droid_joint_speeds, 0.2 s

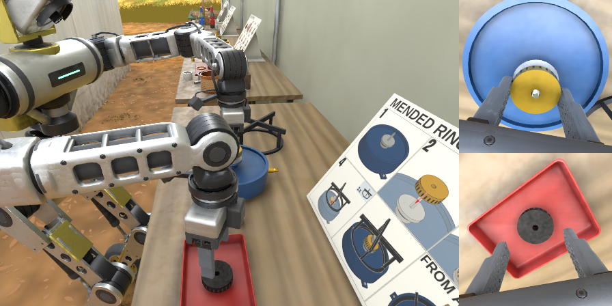R joints 91 40 -89 69 -90 91 -148, 551 -279 77, 0 0 -100, 6 100 0, 66. L joints 99 10 -97 69 -80 88 -104, 512 21 100, 0 0 -100, -30 95 0, 55. Torso joints 321. Base. Camera 644 -583 458, -19 84 -51, 98 22 -1

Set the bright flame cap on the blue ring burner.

[0.00, 0.00, 0.00, 0.00, 0.00, 0.00, 0.00, 0.40, -0.04, 0.00, -0.02, 0.01, -0.03, -0.04, 0.01, 0.59, 0.000, 0.000, 0.000, 0.00]
